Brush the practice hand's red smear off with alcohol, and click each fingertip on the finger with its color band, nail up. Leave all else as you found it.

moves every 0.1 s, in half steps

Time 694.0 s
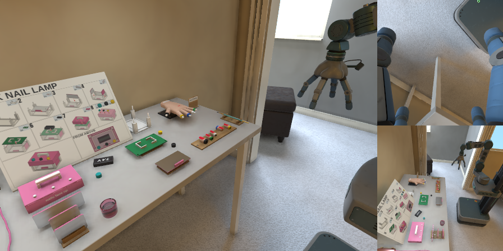C528 R635582454500600500421500439160t500407658i593500658m500593658r407500658e666496393

hold
R500496500
R500484500e500484500
R500468500e500466500
R500456500e500456500
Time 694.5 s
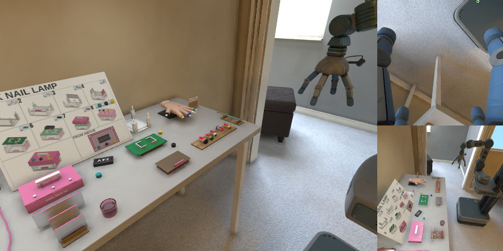C528 R635577454500600500421500439160t500407658i593500658m500593658r407500658e666493392

R500448500e501456497
R500448500e501458497
R500454500e500458500
R500460500e500458500
R500458500e500458500
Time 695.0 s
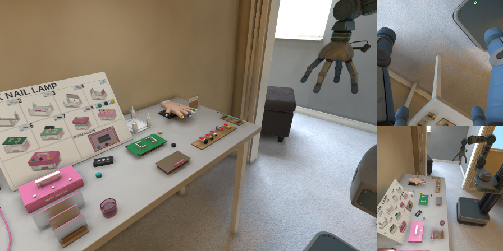C528 R635564454500600500421500439160t500407658i593500658m500593658r407500658e666482392

R500458500e500458500
R500458500e500458500
R500460500e500458500
R500466500e499458503
R500476500e498462504
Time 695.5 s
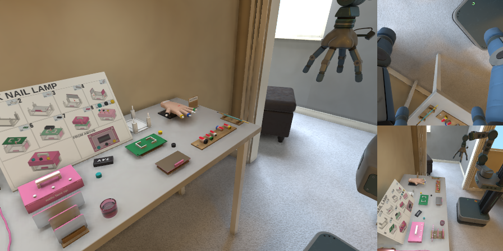C528 R635554454500600500421500439160t500407658i593500658m500593658r407500658e666471392

hold
hold
hold
hold
hold
R500500500499492506500
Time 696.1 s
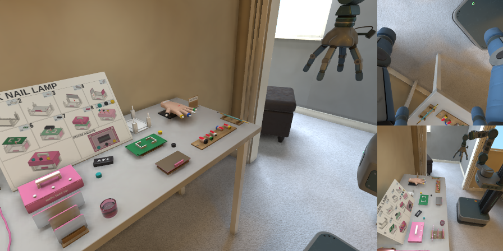C528 R635554454500600500421500439160t500407658i593500658m500593658r407500658e666468393

R503500501496482512500
R504500499496472522500
R503500501494464531500
R503500501496460532500
R504500502498460533500
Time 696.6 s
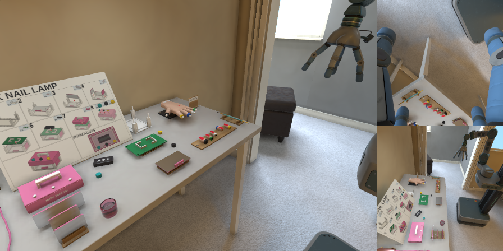C528 R635554454481598494441484421160t500407658i593500658m500593658r407500658e670468395

R501500502501468529500
R503500501500478522500
R500500500501488512500
hold
hold
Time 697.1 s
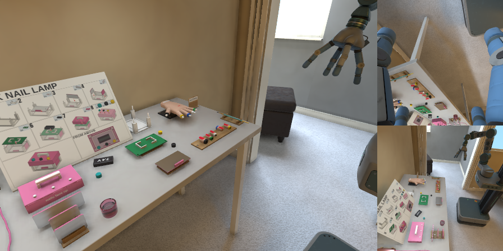C528 R635554454467594490460476412160t500407658i593500658m500593658r407500658e673469399

B501500500
B507500503
B519500508
B532500514
B544501520
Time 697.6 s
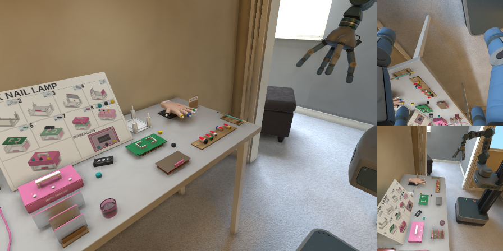C528 R628554460467594489461476411160t500407658i593500658m500593658r407500658e667469405

B552501524
B558501525
B562502525
B562502527
B558501524
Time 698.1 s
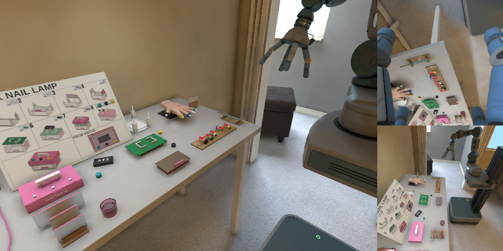C528 R596554481469594486471476407160t500407658i593500658m500593658r407500658e640469430

B551501519
B542501518
B531501514
B519500507
hold
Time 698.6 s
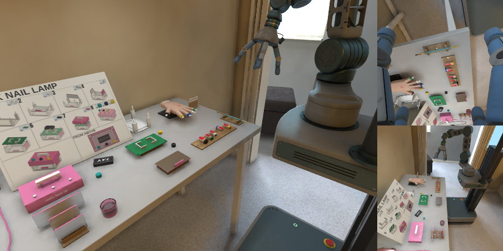C528 R575554493470594484476476406160t500407658i593500658m500593658r407500658e622469445

hold
hold
hold
hold
hold
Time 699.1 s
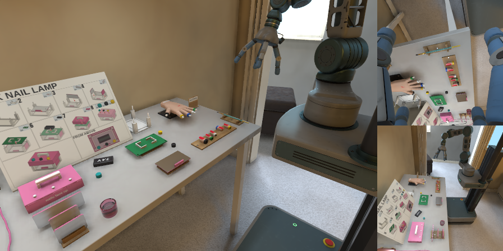C528 R575554493470594484476476406160t500407658i593500658m500593658r407500658e622469445

R495506496499506498500t500503500i497500500m500497500r503500500
R488514496498514494500t500512500i488500500m500488500r512500500
R481524494495526489500t500512500
R476530490495532486500t500511499i489500499m500489499r511500499
R472534488495538486500t500511499i490500499m500490499r510500499
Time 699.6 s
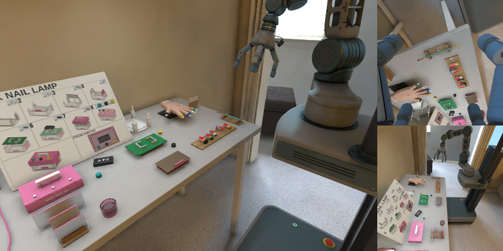C528 R572558491474595486459476412142t500420658i581500658m500581658r419500658e619469444

R469538487496542483500t500512500i489500500m500489500r511500500
R469538487496542483500t500513500i488500500m500488500r512500500
R466538487497542485500t500513500i488500500m500488500r512500500
R468538486498542487500t500512500i488500500m500488500r512500500
R468540486500542486500t500512500i488500500m500488500r512500500
